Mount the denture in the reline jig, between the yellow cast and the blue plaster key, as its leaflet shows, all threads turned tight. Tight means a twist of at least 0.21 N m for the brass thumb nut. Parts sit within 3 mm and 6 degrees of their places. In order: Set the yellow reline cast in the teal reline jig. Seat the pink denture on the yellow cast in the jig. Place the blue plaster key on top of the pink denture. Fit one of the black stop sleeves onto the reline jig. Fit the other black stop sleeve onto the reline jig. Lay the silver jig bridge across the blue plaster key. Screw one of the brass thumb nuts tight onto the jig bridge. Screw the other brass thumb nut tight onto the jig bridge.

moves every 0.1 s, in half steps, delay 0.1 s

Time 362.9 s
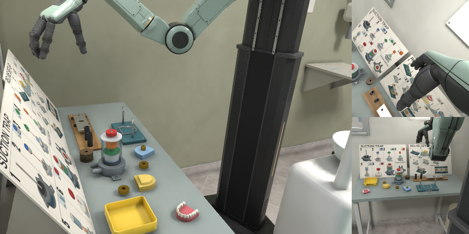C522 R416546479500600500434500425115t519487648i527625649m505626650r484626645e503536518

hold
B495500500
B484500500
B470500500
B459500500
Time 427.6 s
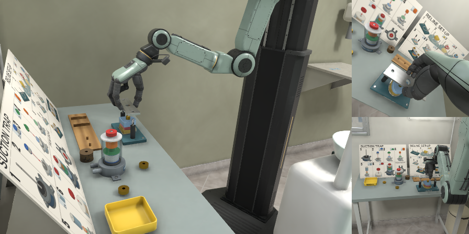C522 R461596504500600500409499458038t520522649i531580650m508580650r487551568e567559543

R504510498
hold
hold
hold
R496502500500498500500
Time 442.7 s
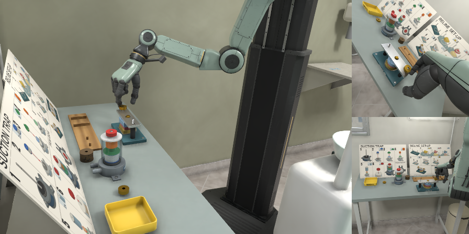C522 R458602528500600500434500425028t519524649i519590650m508553582r487549573e560558550

R537502471
R527504460i500504501
R510504459i499507502m499500502r500500501
R493504467i499508502
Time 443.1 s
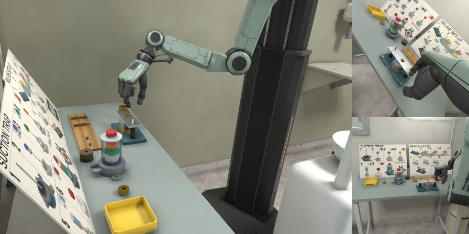C522 R465602525500600500434500425024t519524648i520582648m508553588r487548579e566559549

R483502478i499508502
R479500489i499507501
R471498501
R465498514i499504500
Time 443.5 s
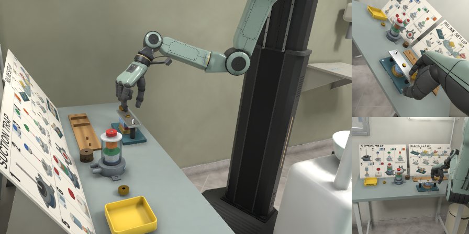C522 R463603519500600500435501424027t519524648i520588650m508553589r487548580e564559548

R466500524i498502500
R476500530i498497500
R490498531i499495499
R502498527i500493499
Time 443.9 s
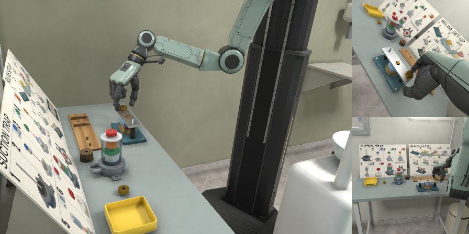C522 R457603523500600500435500424031t519524648i519596651m507553589r487548580e558557549

R515500521i500493499
R525500513i501493499
R531500500i501493500
R539502487i501492499
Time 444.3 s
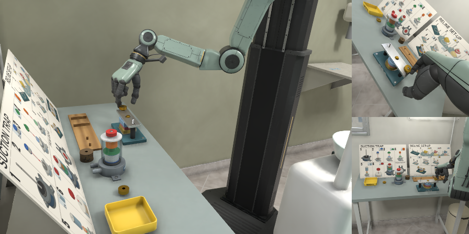C522 R458602528500600500434500425029t519524648i519593650m507553589r487548580e560558550

R539502472i501493500
R530502460t501500501i500499500
R510504459500496500500i499503501
R493504467i499505501
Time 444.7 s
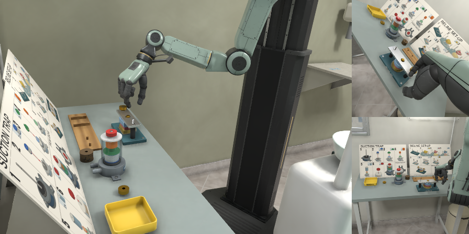C522 R465602525500600500434500425024t519524648i520581649m508552589r487548580e566559549

R485502479i499505501
R479498489i499506501
R473498502i499506501
R465498514i499506500
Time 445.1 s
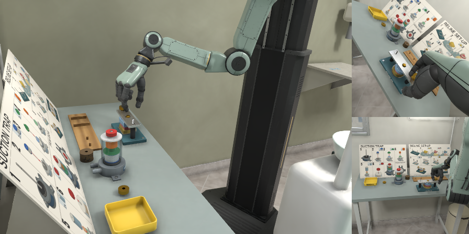C522 R463603519500600500436500424025t520524649i520585650m507553589r487548580e563559548

R465498525
R473500535i498499499
R489500536500502500500i499496499
R503498528i499493499
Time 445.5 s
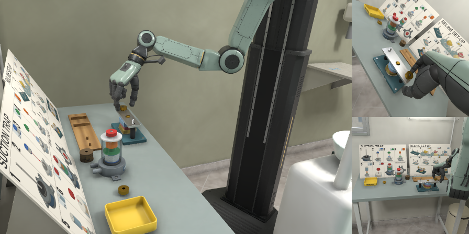C522 R457603522500600500436500423030t520524649i520595650m507553589r487548580e558557549

R516498520i500494499
R525500513i500493500
R532500501
R538500489i501491500
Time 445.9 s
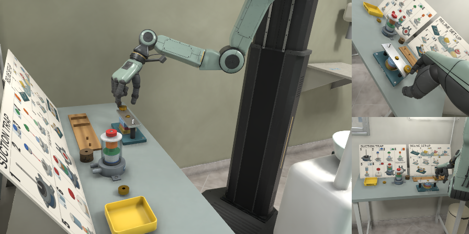C522 R458602528499600500435500424030t520524649i519593650m507553589r487548580e560558550

R539502472
R530502460
R510504459i499503500
R493504467i499505500
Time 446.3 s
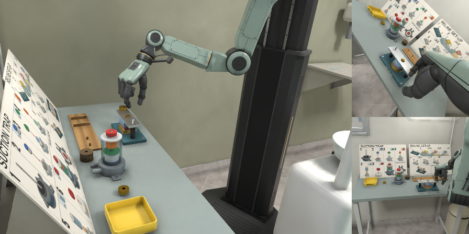C522 R465602526499600500434500424024t520524649i520581649m508552589r487548580e566559549

R484502480i499504500
R480498490i499507501
R473496502i499507501
R466498512i499506501
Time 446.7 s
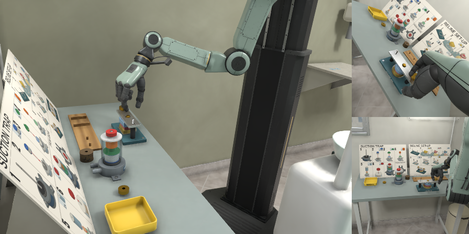C522 R463603519500600500435500424025t520524649i520585650m507553590r487548580e564559548

R473500513i498504500
hold
Ri499497499
Ri499495499
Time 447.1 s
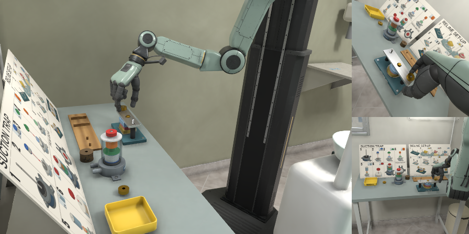C522 R458603520500600500436500423030t520524649i519593650m507553590r487548580e559558548

R502498504i499494499
R498498506i500492500
R492498516i500491500
R487498527i501490499
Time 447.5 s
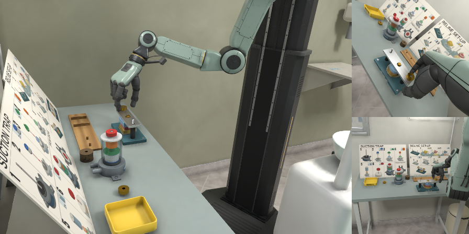C522 R458603521500600500435500424030t520524649i518594650m507553589r487548580e559558548

R492500531i501489499
R503500528i501489499
R516500524i501489499
R527500517
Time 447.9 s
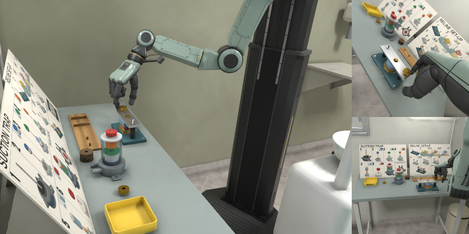C522 R456602526500600500435500424028t520524649i519590650m507552589r487548580e557557550

R534500503i501491499
R538500489
R535502475i500499500
R523502467i499503500
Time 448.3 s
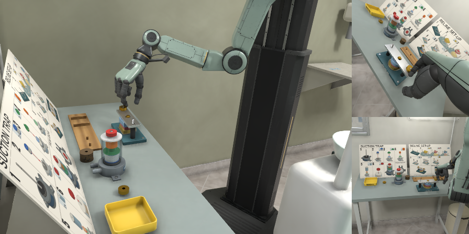C522 R462602528499600500435500424023t520524649i520580649m508552589r487548580e563559550

R507502467i499506500
R494502472i499508501
R487500480i499508501
R480498487i499508501
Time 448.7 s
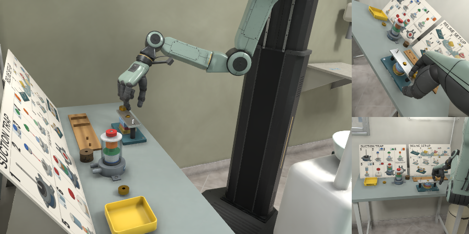C522 R465603521500600500435500424024t520524649i520582649m508553590r487548580e565559548

R471498501i499508501
R466500512i498506500
R476500516i498504500
Ri498499500
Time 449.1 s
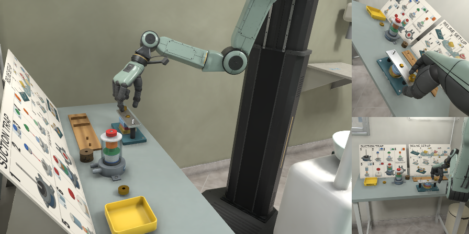C522 R460603520500600500436500423029t520524649i520592650m507553590r487548580e560558548

R498498506i499497500
Ri499495500
R501500503i500494499
R498500506i500492499
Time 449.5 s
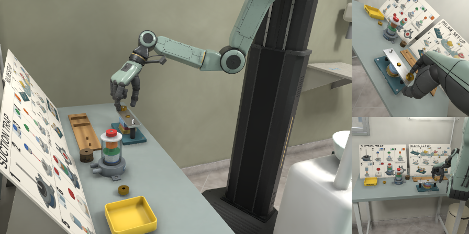C522 R458602521500600500435500424030t520524649i519595650m507553589r487548580e559558548

R492500516i501492499
R488500526i501491499
R494500532i501490499
R505500529i501489499
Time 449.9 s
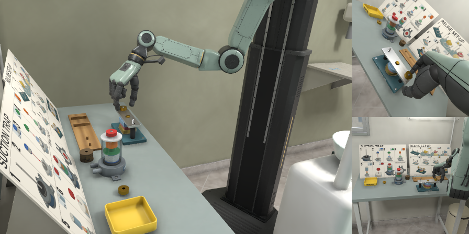C522 R456603523500600500435500424030t520524649i519593650m507553589r487548580e558557549

R516500524i501489499
R526500519i501490499
R536500504i501491499
R538500489
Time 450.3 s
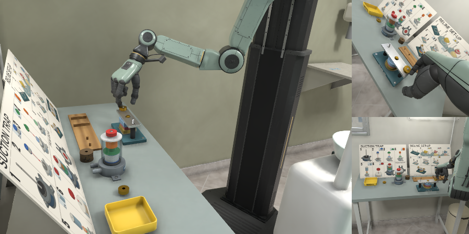C522 R458602528500600500435500424026t520524649i519587650m507552589r487548580e559558550

R534502476i500499500
R522502469i499502501
R507502467i499505501
R495502471i499507501
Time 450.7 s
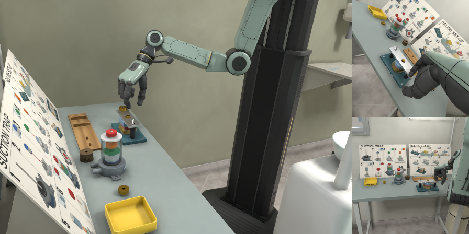C522 R465602525500600500435500424023t520524649i520581649m508552589r487548580e566559549

R488500478i499510501
R480500487i499510501
R471500501i499508501
R466500516i498506500
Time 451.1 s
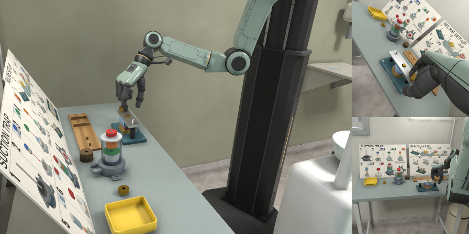C522 R463602519500600500435500424026t520524649i520586650m507553589r487548580e563559548

R468500527
R478500531i498498500
R491500532i499495500
R502500527i500494500
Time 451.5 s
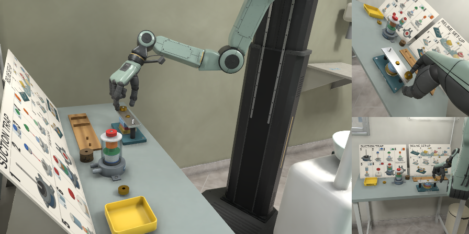C522 R457603522500600500436500424031t520524649i519596650m507553589r487548580e558557549

R507500519i500494499
R507498511i501492499
R505486508
R500476504500496500500i501494500
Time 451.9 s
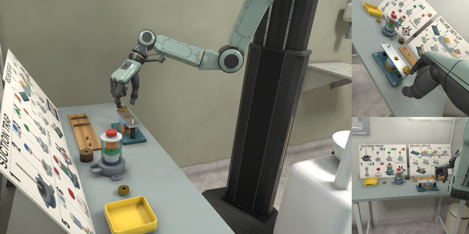C522 R457602528500600500435500424029t520524649i519591650m507552589r487548580e558557550

R497478493500476500500i500495500
R495484482500454500500i500499500
R493492477500442500500i500501500
R493498474501436498500i500502500
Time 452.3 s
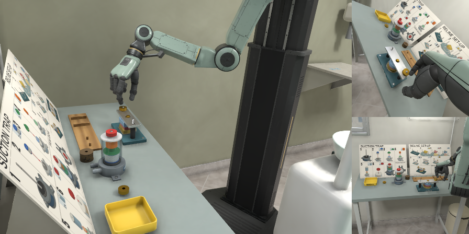C522 R457598526499600500450500413026t520524649i520586650m507552589r487548580e552556550

R497500472501434498500
R497500472498434499500
R497506475498436499500
R497514479500440500500
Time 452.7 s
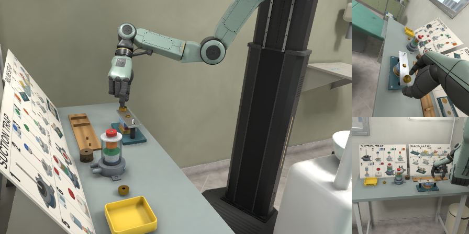C522 R456598520500600500498500400027t520524649i520588650m507553589r487548580e537549549

R499522487500454500500
R499524497500470500500
R502516501500484500500
hold
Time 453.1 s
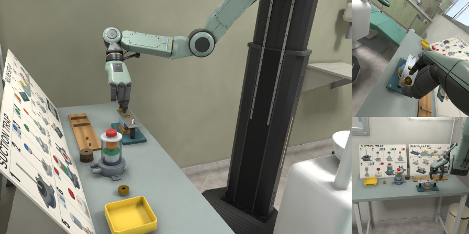C522 R455603518500600500533500406027t520524649i520588650m507553589r487548580e526542547

hold
hold
R498500499500510500500t500503500i500499500
R498500499500518500500t500506499i500496500
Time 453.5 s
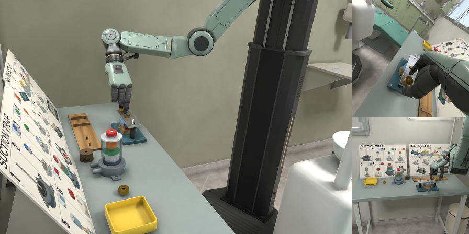C522 R456603518500600500535500406027t520524649i520588650m507553589r487548580e526542547

R500500500500512500500
Rt500505500i500496500
Ri500495500
Rt499503500i500495500
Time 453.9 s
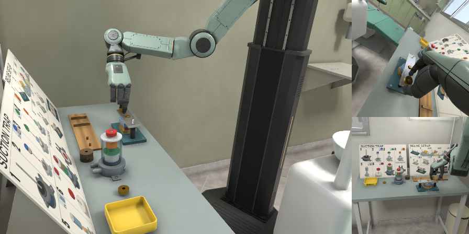C522 R455603517500600500527500404019t520530648i520584650m507553589r487548580e528543547

Rt499504500i500495500
R502500501t499505500i500495500
Rt500499500i500495500
Ri500495500
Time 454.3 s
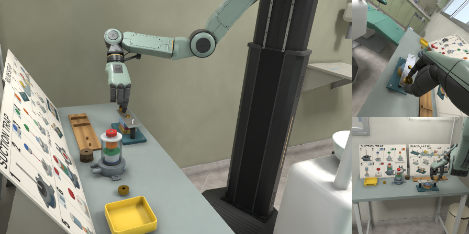C522 R455603518500600500527500404014t519533649i520579650m507553589r487548580e528543547

Rt501506499i501495499
Rt502517496i503485495m500500497r500501497
Rt503527492i504477491m501500496r500500496
R500500500500504500500t503528491i504474490
